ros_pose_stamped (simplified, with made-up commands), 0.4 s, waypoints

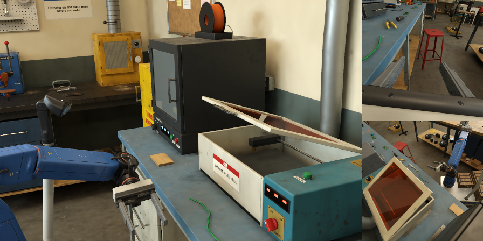R 590 57 35, 71 -64 -31, -68 -73 -5, 88. Camera 1107 -792 641, -41 87 -28, 91 41 -4
pose: {position: {x: 0.5903, y: 0.0567, z: 0.0350}, orientation: {x: 0.746, y: -0.311, z: 0.555, w: 0.196}}
gripper: {position: 0.0880}

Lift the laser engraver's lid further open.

pose: {position: {x: 0.6120, y: 0.1251, z: 0.1181}, orientation: {x: 0.776, y: -0.322, z: 0.542, w: -0.018}}
gripper: {position: 0.0439}
